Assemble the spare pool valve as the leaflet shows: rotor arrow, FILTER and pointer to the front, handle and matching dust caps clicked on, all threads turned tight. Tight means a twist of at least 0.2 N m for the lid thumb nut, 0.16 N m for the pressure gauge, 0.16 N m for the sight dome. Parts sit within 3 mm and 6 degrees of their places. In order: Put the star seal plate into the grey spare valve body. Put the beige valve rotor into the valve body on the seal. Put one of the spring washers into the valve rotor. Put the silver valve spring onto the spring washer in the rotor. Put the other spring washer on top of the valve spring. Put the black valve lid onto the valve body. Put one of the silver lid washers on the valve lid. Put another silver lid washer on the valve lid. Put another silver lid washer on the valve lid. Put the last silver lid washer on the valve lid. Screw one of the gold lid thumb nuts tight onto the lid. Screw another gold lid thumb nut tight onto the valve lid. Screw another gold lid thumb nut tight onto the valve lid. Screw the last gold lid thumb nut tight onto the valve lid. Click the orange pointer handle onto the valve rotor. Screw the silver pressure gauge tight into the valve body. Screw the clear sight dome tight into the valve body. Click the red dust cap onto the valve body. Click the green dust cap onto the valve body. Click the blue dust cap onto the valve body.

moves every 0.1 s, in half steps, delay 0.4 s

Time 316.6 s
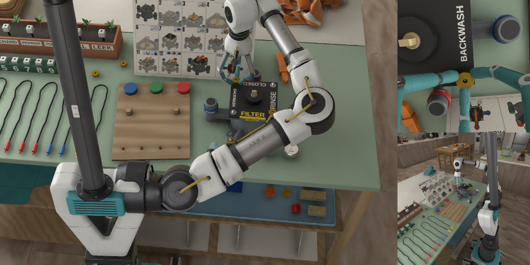C555 R522817521500600500433500574018t500486698i516507699m488508698e563756442

hold
hold
R496496498
hold
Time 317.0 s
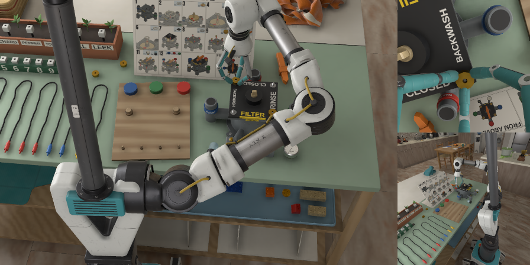C555 R522817521500600500441500581018t500486698i516507699m488508698e563756442

hold
R496496498t501524491i463486483m527480486
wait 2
Rt501524490i462485482
hold
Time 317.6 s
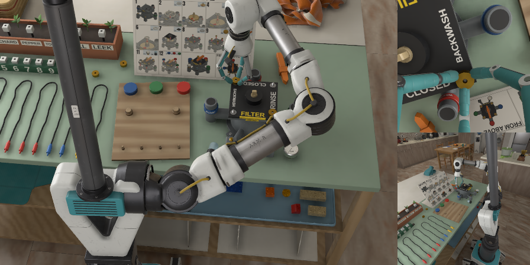C555 R522817520500600500442499581018t500486698i516507699m488508698e563756442

Rt501517494i473489489m520487491
Rt500505499i492497498m506496498
Rt500499500i501500500m500501500
Rt500499500i501501500m499501500
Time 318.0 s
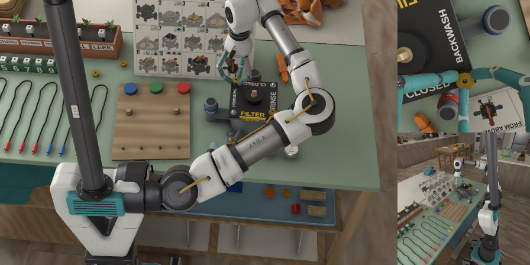C555 R522817520500600500441499581018t500486698i515508699m487507698e563756442

Rt500499500i501501500m499501500
R499498497t500498500i501501500m498501500
Rt500497500i503502500m497502500
R499498497t500497500
Rt500497500m497501500
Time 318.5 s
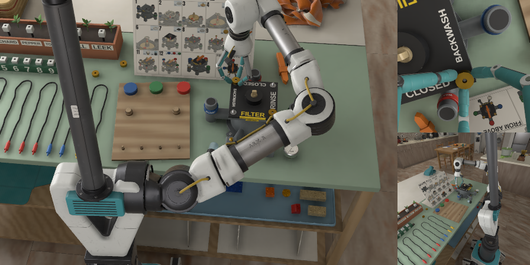C555 R522817521500600501442499581024t500482699i518509700m485509699e563756442

Rt500498500i500501500m498501500
Rt500498501
Rm499501501
hold
Rt500499500m499501500
hold
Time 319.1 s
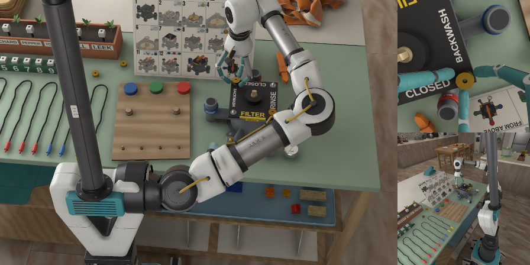C555 R522817520500600501442499581034t500477700i520511700m480512699e563757442

hold
R496496498500498500500
R494494499498486499500
R488492501498472499500
R488494501499450497500
R493494501501430498500
R496496498501406498500
R499496497500388500500e503506499
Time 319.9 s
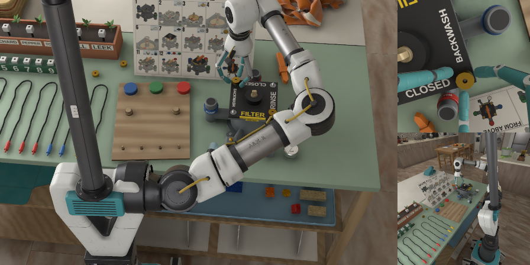C555 R521816521500600500437500577034t500476700i520511700m480512699e563756442

R497498496498376499500
R497498496498372499500
R496498498501372498500
R498498499501378498500
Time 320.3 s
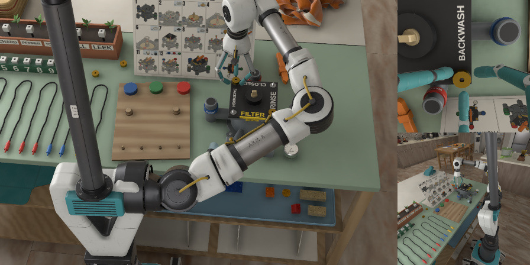C555 R521816521500600500412500548034t500476700i520511700m480512699e563757443

R499496497500412500500
R499496497500450500500
hold
hold
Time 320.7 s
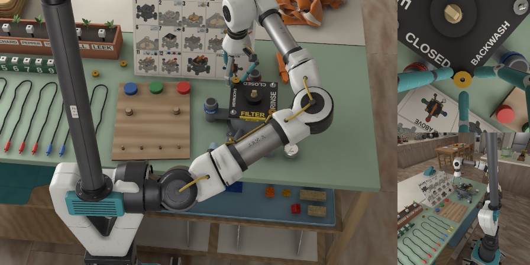C555 R521816521500600500405500470034t500476700i520511700m480512699e563759444

hold
hold
Rt500505500i495498500m503498500
R499498497
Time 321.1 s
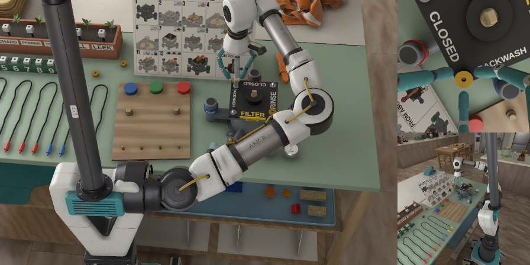C555 R521816521500600500414500450034t500476700i520511700m480512699e563759444

Rt500505500i495497500m503498500
Rt500505500i500499500m503498501
R499496497t500501500m503498501
R499496497500504500500m504498500
R499496497500522500500m505497500e499494497
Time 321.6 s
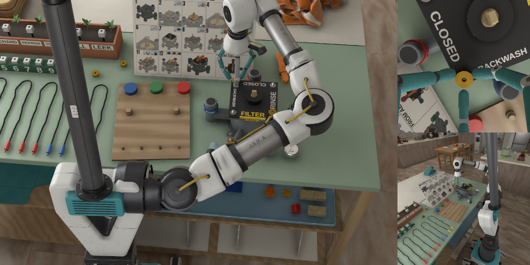C555 R521816521500600500414500450026t500481700i516510700m483510699e563759444

R499498497500544500500m505497500
R499498497500562500500t500507498i492496497m507496497
R497498496500568500500t500514495i484491494m514491493
R497498496500570500500t500519493i476488490m521486489
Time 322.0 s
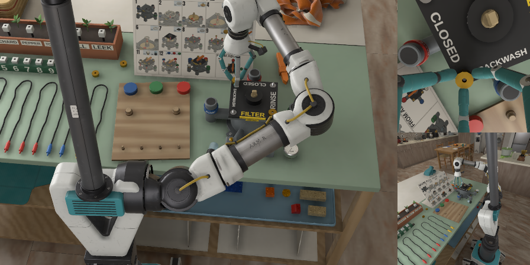C555 R521816521500600500412500452023t500482700i517509700m486508700e563759443

R496496498500570500500t500519493i474489490m523483489
R496496498500570500500t500520493i472491489m523480488
R496494498500570500500t500522492i468491487m524476486e497494501
R497496496500570500500t500525490i464491485m526473484
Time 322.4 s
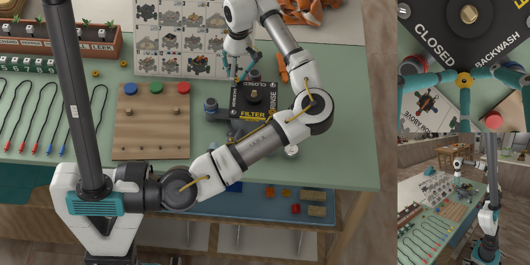C555 R521816521500600500400500491019t500485698i517505699m489510699e563758443

R497494496500568500500t500526490i462491484m527472483
R497494496500556500500i461493484m527471483
R496494498500542500500i461494484m526470482
R495494497500530500500i461495484m525468482
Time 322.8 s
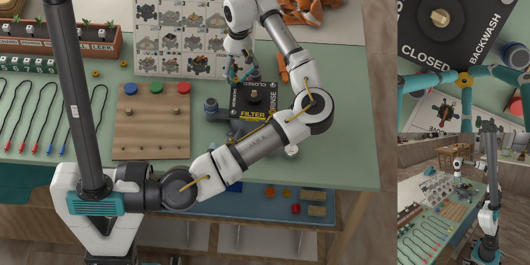C555 R522816521500600500405500531018t500485698i517503698m491511699e563757443

R495494497500526500500i460496484m525467482
R496496498500524500500
R497496496500498500500i460497484m524466482
Ri466487485
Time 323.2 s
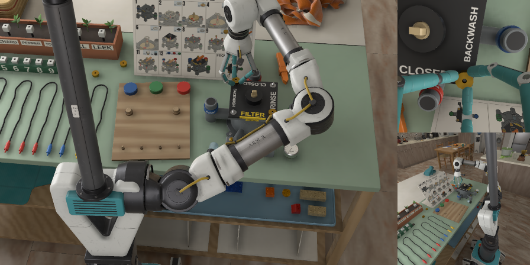C555 R522816521500600499415500552018t500485698i517503698m491511699e563757443

Ri469484485m524466482
Ri471482486
hold
Rt500523491i476485489m523472485
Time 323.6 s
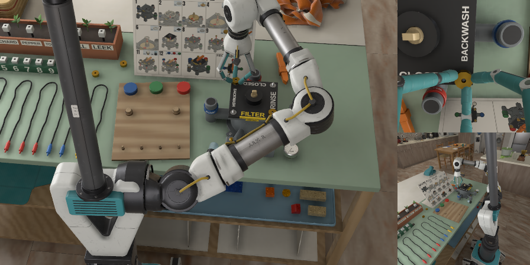C555 R521816521500600499416500554018t500484698i510513698m490510699e563757443

Rt500510497i490494496m510489495
R499494497t500500499i500501500m500501500
Rt500499500i501501500m499501500
R499494497t500499500i501501500m498500500
R499492497t500498500i501501499m498499499
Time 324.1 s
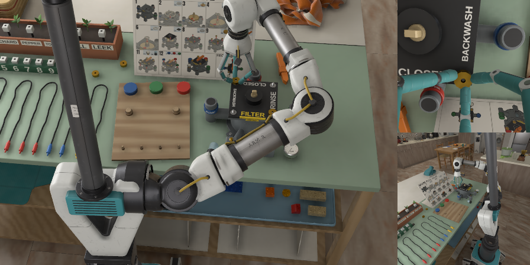C555 R521816521500600499415500552018t500483699i510511698m489509699e563757443

R499490497t500496500i503502500m496501500
R494474499t500494500i506501500m492502500
R486456502t500496501i506499501
R455452511500486500500i505498501m495500500
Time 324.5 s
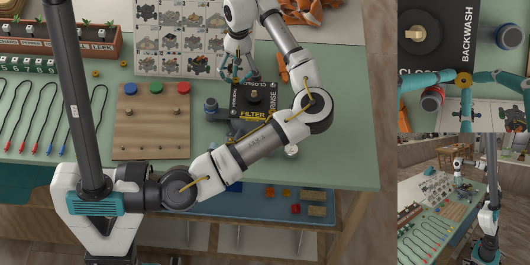C555 R521816521500600499415500553024t500481699i513513698m486511699e563757443

R418462522501470498500m499499500
R378482532501452498500e446464569
R353498542500440500500i501500500e433464583
R340510545500434500500
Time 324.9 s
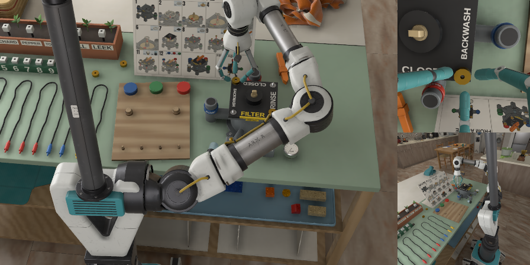C555 R520811521500600499415500552035t500476699i519513699m479513699e561755445

R336518545500432500500
R334524544502430501500
R334528544501430503500
R336530545501432503500
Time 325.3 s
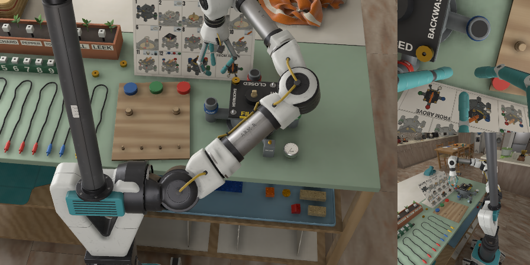C555 R495810529501600499402501519036t500476700i521512699m479512699e551749458

R338532546501432503500e391508587
R338534546502432501500
R339536544502430501500
R339540544502432501500
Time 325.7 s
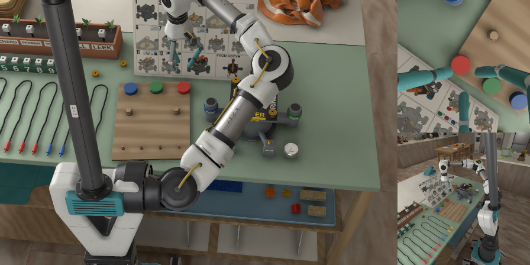C555 R471814535501600499401500484036t500476700i521512699m479512699e535748474

R339542544502432501500
R341546543502432501500
R344548542502432501500
R354548540502436501500
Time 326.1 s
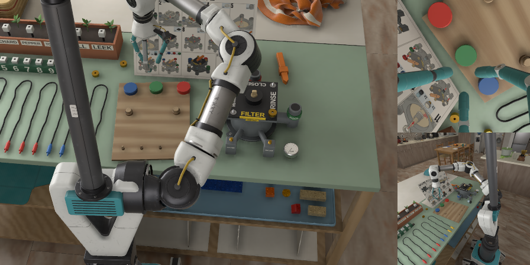C555 R445820543501600499415500448036t500476700i521512699m479512699e514750487

R365548535504440502500
R385546531504448502500
R404546524504456502500
R429544519502466501500
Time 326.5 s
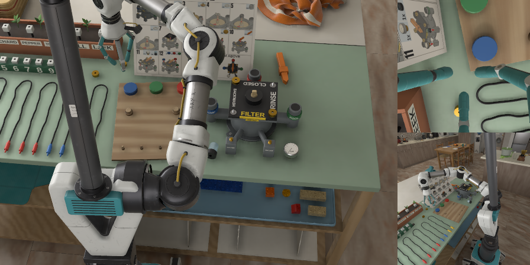C555 R419828551501600499441499419036t500476700i521512699m479512699e490757496

R450540511502476501500
R472528507502486501500
R486514502
hold
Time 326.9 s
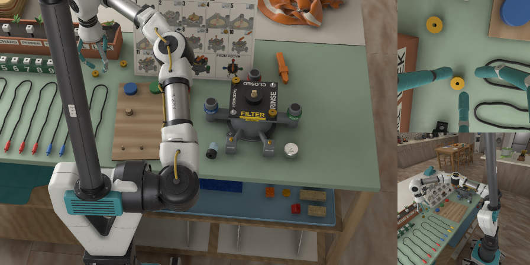C555 R402836555500600499465499406036t500476700i521512699m479512699e472764499

hold
R499498497
hold
hold
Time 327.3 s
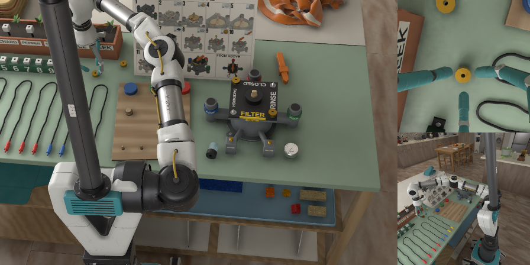C555 R399840557500600500471500404036t500476700i521512699m479512699e468767499

R499508497
R496520498
R496534498
R496536498501498498500
R499526497
R499514497
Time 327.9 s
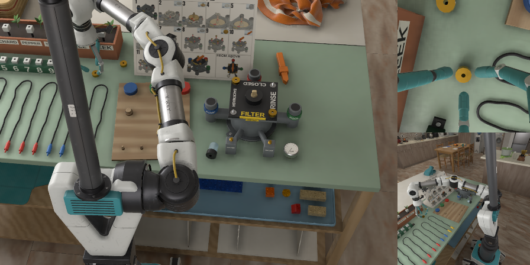C555 R399841557500600500470500404036t500476700i521512699m479512699e468767499

R499504497500500500500
hold
hold
hold
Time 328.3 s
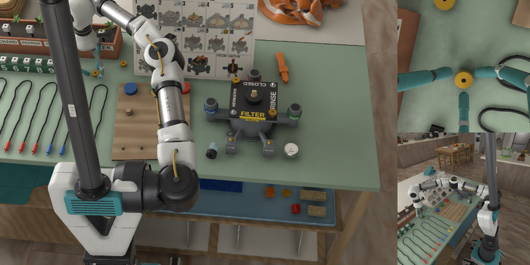C555 R399846557500600500471500404036t500476700i521512699m479512699e468770499

Rt500505500i496497500m504498500
hold
Rt500505500m504498500
Rt500505500i496498500m504498500
Rt500505500i496498500m504498500
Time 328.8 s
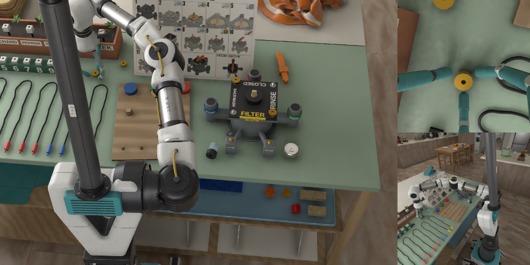C555 R399846557500600500471500404034t500477700i520512699m480512699e468770499

Rt500505500i496498500m504497500
Rt500502499i498499499m502498499
Rt500507497i492495497m508495497
Rt500511495i486492494m514491494
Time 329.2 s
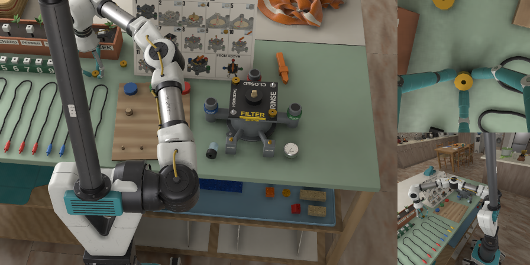C555 R399846557500600500471500404022t500483700i515509700m485510700e468770499

Rt500513496i484491494m516490494
R499484497
R499462497t500511497m516490494
R514438489500494500500
